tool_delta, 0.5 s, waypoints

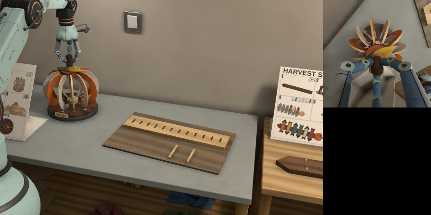R -374 585 1579, 0 100 1, 9 1 -100, 20, tips 0 -18 145, 16 9 145, -15 9 145. Base. Camera 831, 1 45 89, 100 -3 0

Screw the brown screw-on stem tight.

R500500499500500402509t500495500i504502500m496502500 B500500500
